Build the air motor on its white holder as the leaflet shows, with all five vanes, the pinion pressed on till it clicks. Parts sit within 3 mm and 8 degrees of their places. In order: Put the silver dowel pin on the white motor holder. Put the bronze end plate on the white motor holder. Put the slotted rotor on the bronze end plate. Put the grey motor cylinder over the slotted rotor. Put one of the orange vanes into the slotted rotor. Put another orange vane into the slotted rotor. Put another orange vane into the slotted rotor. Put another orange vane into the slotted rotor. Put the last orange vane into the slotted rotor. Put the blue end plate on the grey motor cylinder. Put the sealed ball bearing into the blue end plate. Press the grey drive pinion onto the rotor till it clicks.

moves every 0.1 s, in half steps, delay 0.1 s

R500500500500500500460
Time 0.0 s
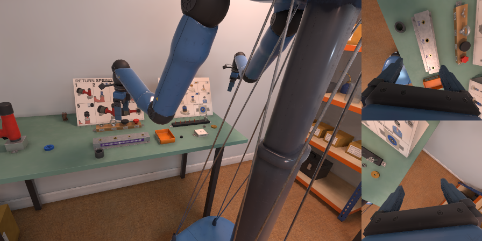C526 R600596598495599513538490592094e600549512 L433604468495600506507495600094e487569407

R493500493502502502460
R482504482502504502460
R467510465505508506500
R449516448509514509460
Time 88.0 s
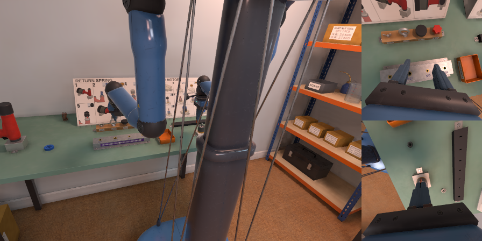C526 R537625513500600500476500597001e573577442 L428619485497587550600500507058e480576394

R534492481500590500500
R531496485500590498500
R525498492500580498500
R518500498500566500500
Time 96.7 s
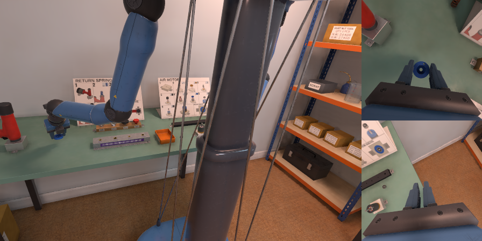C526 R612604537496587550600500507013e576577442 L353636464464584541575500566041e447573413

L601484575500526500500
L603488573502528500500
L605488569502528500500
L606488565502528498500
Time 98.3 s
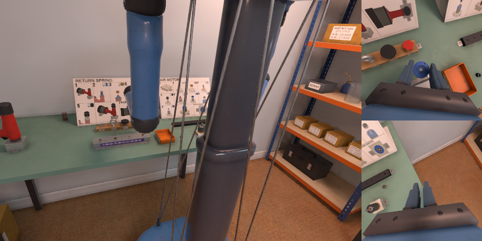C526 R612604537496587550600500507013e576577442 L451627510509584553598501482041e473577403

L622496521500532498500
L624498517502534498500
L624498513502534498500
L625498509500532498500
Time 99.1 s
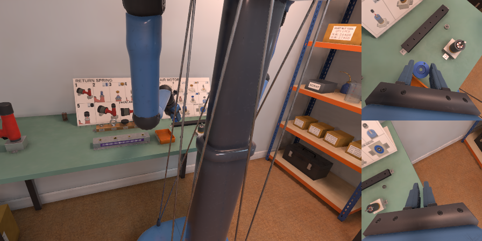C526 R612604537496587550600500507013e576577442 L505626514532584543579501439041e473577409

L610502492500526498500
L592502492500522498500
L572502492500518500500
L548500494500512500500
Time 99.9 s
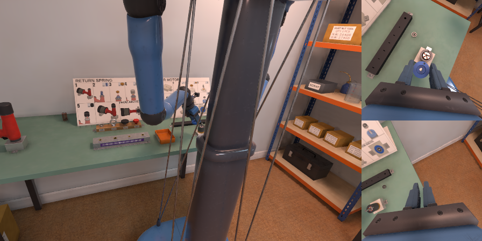C526 R612604537496587550600500507013e576577442 L533627512542584534563500422041e478576417

hold
L500500500
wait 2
L513500507
L527500514
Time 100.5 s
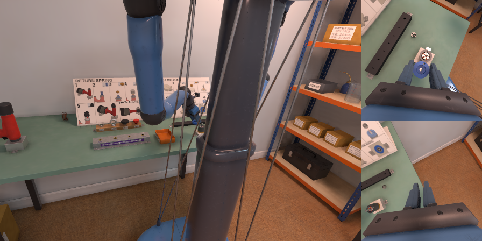C526 R612604537496587550600500507013e576577442 L533627512542584534563500422041e478576418

L538502517
L542502518500498500500
L536500517
L525500512
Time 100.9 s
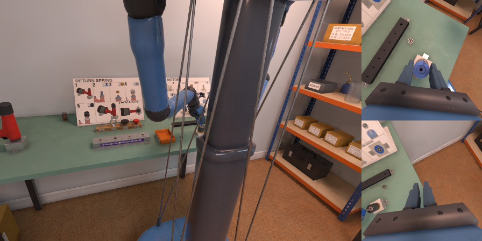C526 R612604537496587550600500507013e576577442 L542627516542584535564500423041e481574423

L510502505
L502504500
L500506498
L500506498
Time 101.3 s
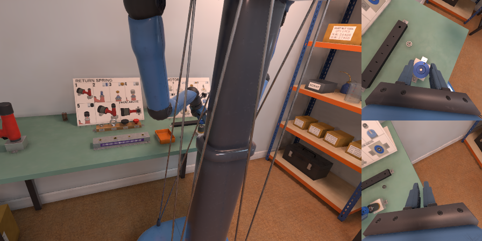C526 R612604537496587550600500507013e576577442 L544628517542584535564500423041e483574425

L500506500
L500506500
hold
hold
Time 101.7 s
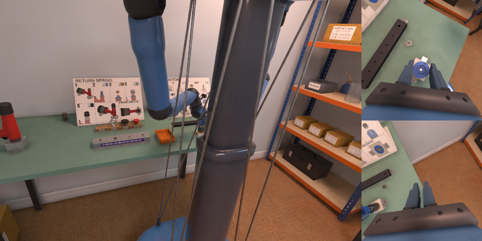C526 R612604537496587550600500507013e576577442 L544629517542584535564500423041e483574425

hold
L500506500
L500512500
L500512500
L500508500
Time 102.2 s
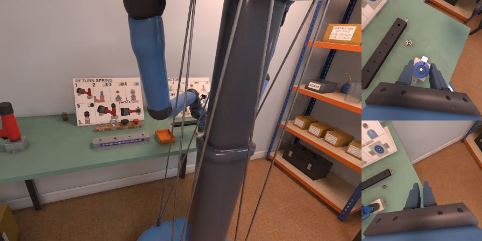C526 R612604537496587550600500507013e576577442 L544631517542584535564500423041e483574425

L500506500
L500506500
L500506500
L500504500
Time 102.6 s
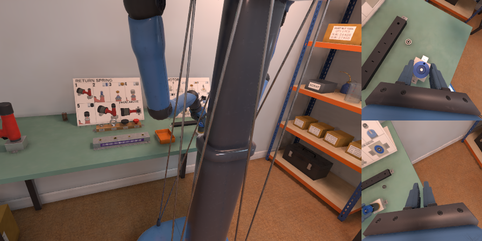C526 R612604537496587550600500507013e576577442 L544633517542584535564500423041e483574426

L500502500
hold
hold
L500502500
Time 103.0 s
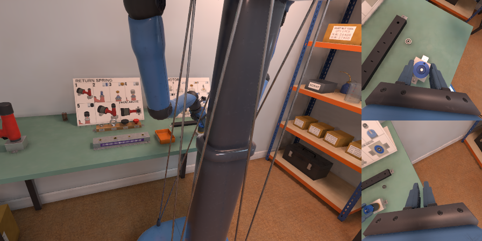C526 R612604537496587550600500507013e576577442 L544634517542584535564500423041e483574426

L500504500500500500515
L500504500
hold
hold
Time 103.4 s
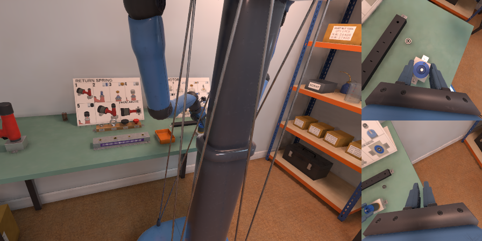C526 R612604537496587550600500507013e576577442 L544634517542584535564500423041e484574426

hold
hold
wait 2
R488506499500498500529 L494484501
R470514501500494500500 L486466503500498500500
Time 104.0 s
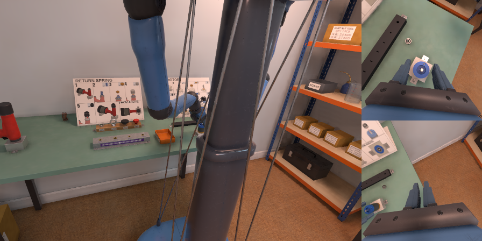C526 R612604537496587550600500508013e576577442 L544634517542584535564500423056e484574426

R448524503500488500500 L463454509500494500500
R428534504498484500500 L437450514498488502500
R412546504498480500500 L421452517498486502500
R404554505500476500500 L414456522500486502500
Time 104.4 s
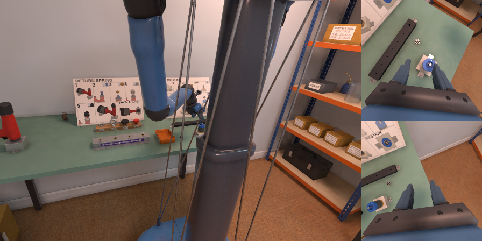C526 R599611538491587548598500517042e574577438 L534624519539585537568500427056e481574424

R402560505500476500500 L410460522498486502500
R402562505498476500500 L410462522498484502500
R404564505498476500500 L412464524498482502500
R406566504500478500500 L410466522498482502500
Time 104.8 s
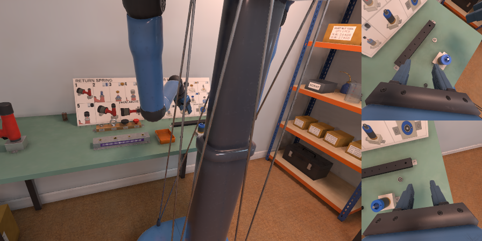C526 R577624539483588545594500535042e573577434 L514615524534585540576500435056e477575423

R414562506500480500500 L408468522498484500500
R424556505500480500500 L408472522498484500500
R438548504500484500500 L408474524500484502500
R452538502500488502500 L410478522498484502500
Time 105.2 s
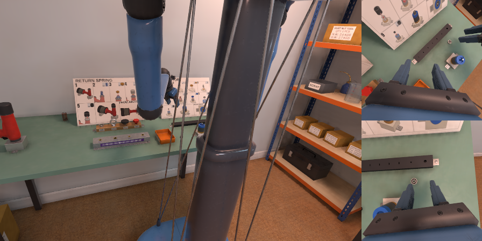C526 R559638540477588541587499549042e574577436 L494608529528586543584500446056e474574425

R470524501500492502500 L421480519498484502500
R482514502500496500500 L435486516500488502500
R490506501 L455490510500492502500
R496502500 L472494506498494500500
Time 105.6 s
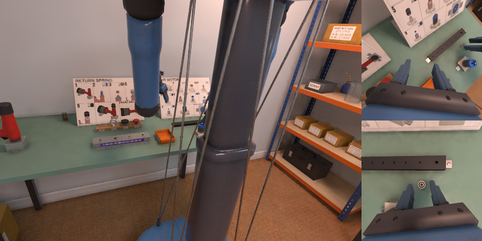C526 R552643541475588540585500553042e574577439 L477604533523586545589500454056e470573429

L486498503
L494500503
hold
L500498500
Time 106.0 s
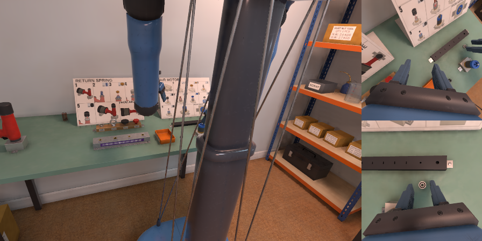C526 R552643541475588540585500553042e574577439 L474604534522587545590500456056e469573431

hold
hold
R495514507500500500496
R491526515
R493526513
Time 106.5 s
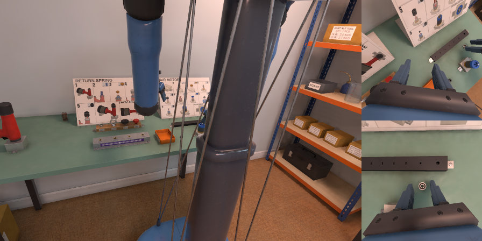C526 R551645542475588540585500553042e574577440 L474604534522587545590500456056e469573431

R495520509 L500500500
R496514502
hold
R500500498
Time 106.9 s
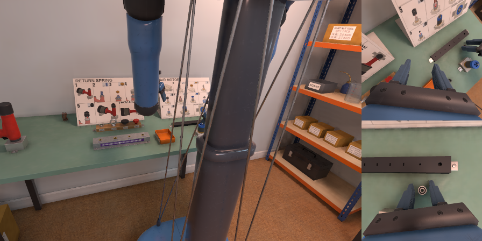C526 R550649544475588540585500553038e574577443 L474604534522587545590500456056e469573431

R500500500
hold
hold
R500498500500500500462
hold
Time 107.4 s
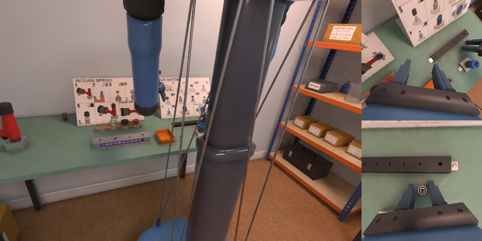C526 R550650544475588540585500553038e574577443 L474604534522587545590500456056e469573431

hold
hold
hold
hold
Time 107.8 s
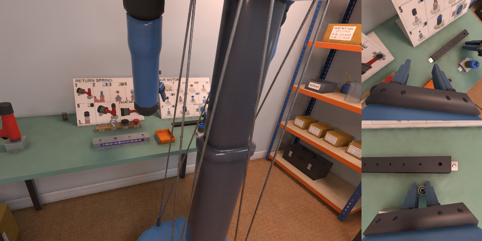C526 R550649544475588540585500553021e574577443 L474604534522587545590500456056e469573431

R500498500
R500486498
R499470494500498500500
R498454478500496500500
R498440458500494500500
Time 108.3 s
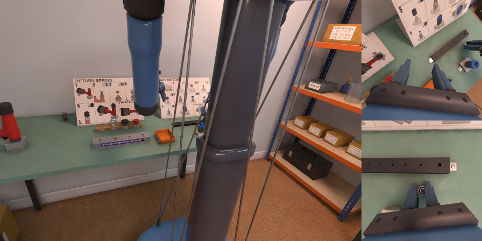C526 R550646543475588540584500554021e574577442 L474604534522587545590500456056e469573431

R496430436500490500500
R493430422500486500500
R493444418498484500500
R495464420498484500500
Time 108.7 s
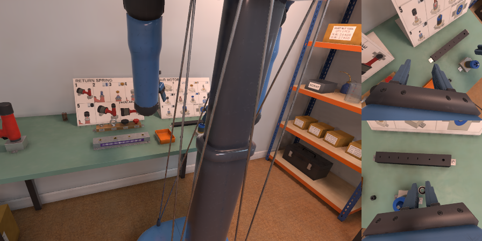C526 R549632530472588538580499560021e576576428 L474604534522587545590500456056e469573431

R494484432500486500500
R495498446500488500500
R497502462500492500500
R498502478500496502500
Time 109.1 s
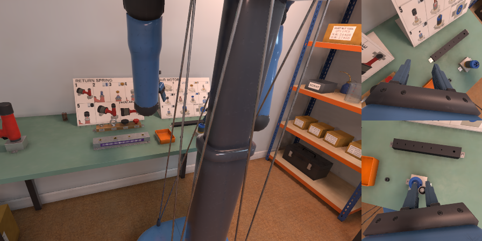C526 R548627515469588535574499568021e577574416 L474604534522587545590500456056e469573431

R499502490
R500502496500498500500
R500500498
R500500498
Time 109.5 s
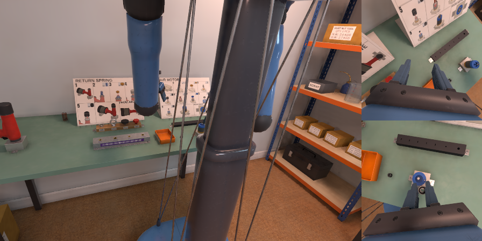C526 R548627512467588534572500569021e578573413 L474604534522587545590500456056e469573431

hold
hold
hold
R492500505
R483500512
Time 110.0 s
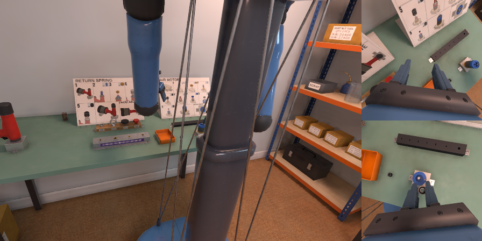C526 R548627512467588534572500570021e578573412 L474604534522587545590500456056e469573431

R476500518
R472502521
R477502516
R485500511
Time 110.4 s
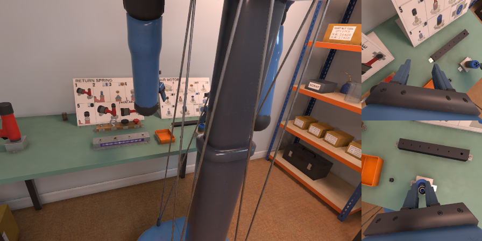C526 R542628516468588534572499570021e579574417 L474604534522587545590500456056e469573431

R494502505
R498504500
R500506498
R500508500
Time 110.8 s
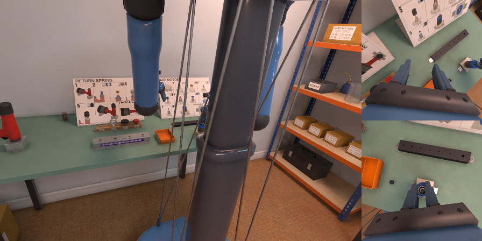C526 R541628517467588534572500570021e579575419 L474604534522587545590500456056e469573431

R500506500
R500506500
hold
hold
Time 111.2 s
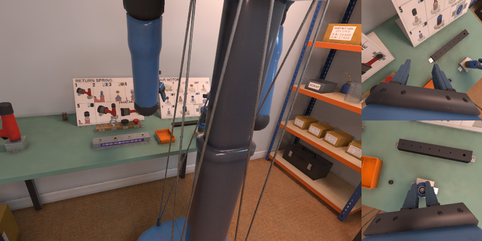C526 R541630517467588534572500570021e579575419 L474604534522587545590500456056e469573431

hold
R500504500
R500510500
R500510500
R500508500500500500515
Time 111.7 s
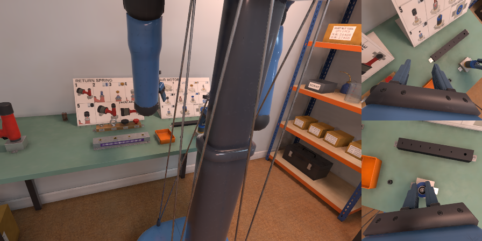C526 R541632517467588534572500570021e579575419 L474604534522587545590500456056e469573431

hold
R500502500
hold
hold
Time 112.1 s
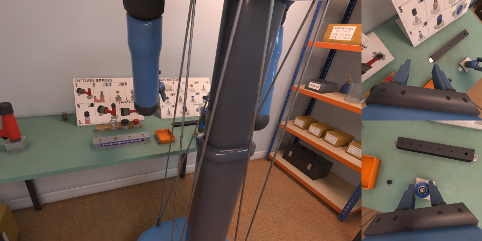C526 R541633517467588534572500570036e579575419 L474604534522587545590500456056e469573431

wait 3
R498486498
R491470495500496500503
R473466488500490500500
R452476480498484500500
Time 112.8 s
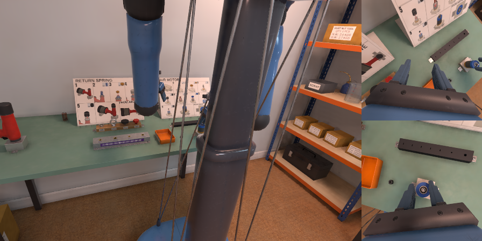C526 R541631517467588534572500570036e579575419 L474604534522587545590500456056e469573431

R433504468498476500500
R424534459500472500500
R426548454500472500500
R436550456498474500500
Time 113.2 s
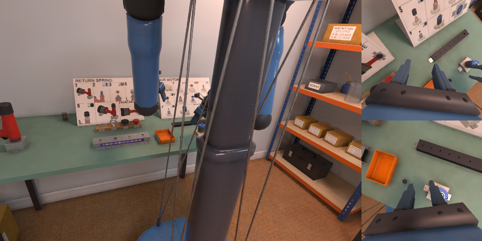C526 R527630510463589527558500581039e582575421 L474604534522587545590500456056e469573431

R448544462498480500500
R461536469500484500500
R476524478500488500500
R487514485
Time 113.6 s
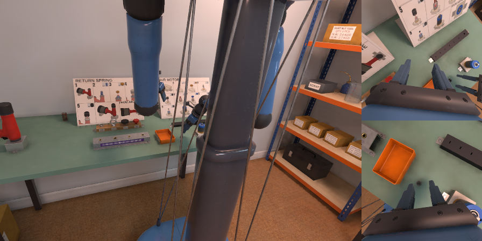C526 R515640502459589521545500590039e584575425 L474604534522587545590500456056e469573431

R493508493500498500500
R496504496500498500500
hold
hold
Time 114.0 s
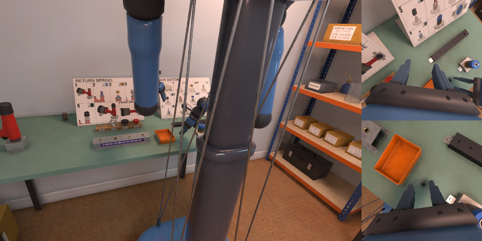C526 R512642500459589519542500591039e584575426 L474604534522587545590500456056e469573431

hold
R496508504500500500495
R491516507
R489522507
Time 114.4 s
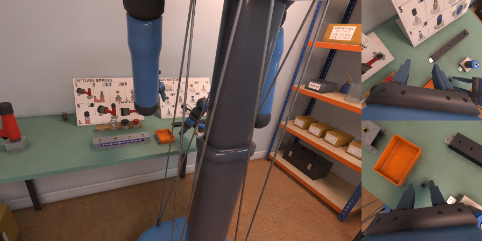C526 R512643500459589519542500591039e584576426 L474604534522587545590500456056e469573431

R489526509
R492522505
R496514502
R498506500
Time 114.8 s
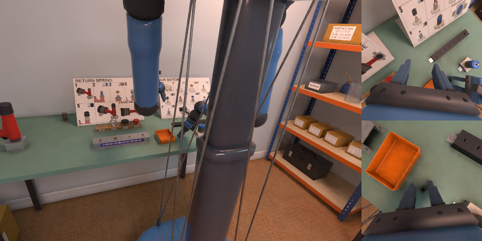C526 R510648502459589519542500591034e582576429 L474604534522587545590500456056e469573431

R500502500
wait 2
R500498500500500500466
hold
R500500500
hold
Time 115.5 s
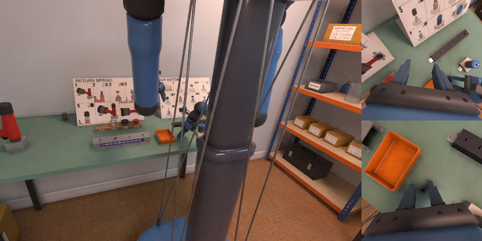C526 R510649502459589519542500591034e582576430 L474604534522587545590500456056e469573431

hold
hold
R500496500
R502482500
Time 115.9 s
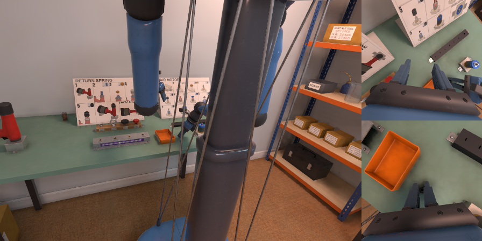C526 R510649502459589519542500591016e582576430 L474604534522587545590500456056e469573431

R508464501500504500500
R531448507500514500500
R556440515500524500500
R572440520500532500500
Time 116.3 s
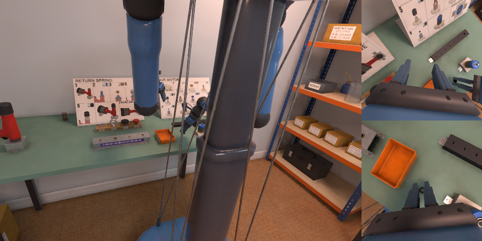C526 R514640503460589522548500588016e583576427 L474604534522587545590500456056e469573431

R580446523500538500500
R574458521500536498500
R560470517500530498500
R539480513500520500500
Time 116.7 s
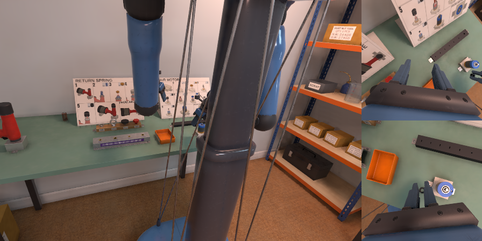C526 R530629507467589531569500572016e585574418 L475604534522587545590500456056e469573431

R523490508500512500500
R510496503
R504498502
R502498500500502500500
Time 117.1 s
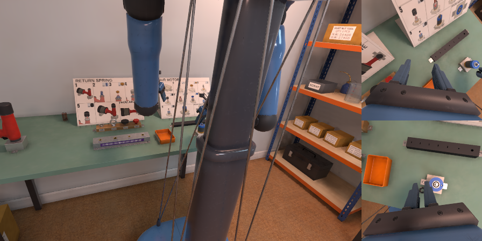C526 R535627509469589534575500567016e584573415 L474604534522587545590500456056e469573431

R502498500
hold
hold
hold
R507500509
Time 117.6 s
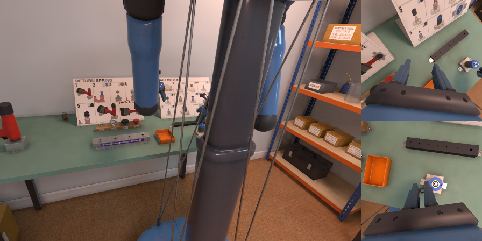C526 R535627509470589534575500566016e584573415 L474604534522587545590500456056e469573431

R516502521
R521502528500502500500
R525502532
R520500526500502498500
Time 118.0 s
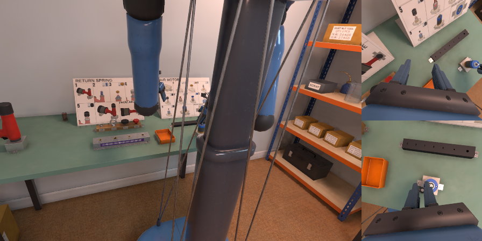C526 R538627513470589534575500566016e582574417 L474604534522587545590500456056e469573431

R514502517500502498500
R507504509
R502504502
R500504498
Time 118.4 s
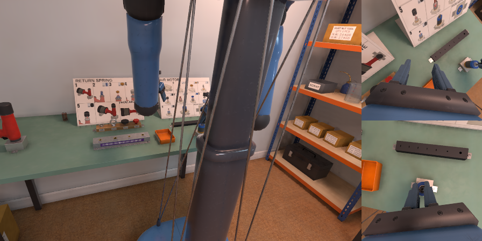C526 R541628517471589534576500565016e579575420 L474604534522587545590500456056e469573431

R500506498
R500508500
R500508500
hold
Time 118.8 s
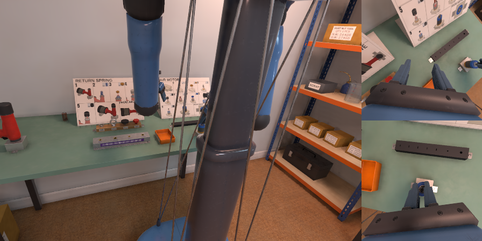C526 R541629517471589535576500565016e580575419 L474604534522587545590500456056e469573431

hold
hold
hold
hold
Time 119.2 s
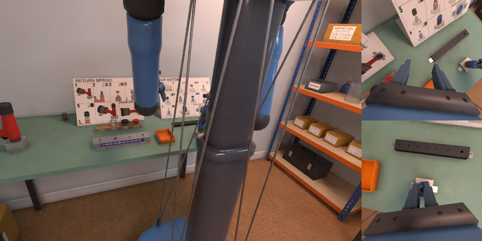C526 R541630517471589534576500565016e580575419 L474604534522587545590500456056e469573431

hold
R500498500
R500498500
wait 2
R500506500
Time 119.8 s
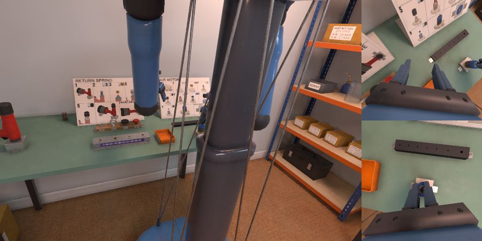C526 R541630517471589534576500565016e580575419 L474604534522587545590500456056e469573431

R500512500
R500514500
R500514498
R502516498
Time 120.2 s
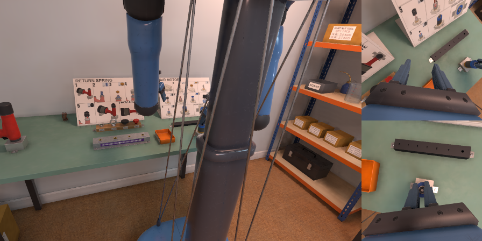C526 R541631517471589535576500565016e579575420 L474604534522587545590500456056e469573431

R502520498
R502520500
hold
hold
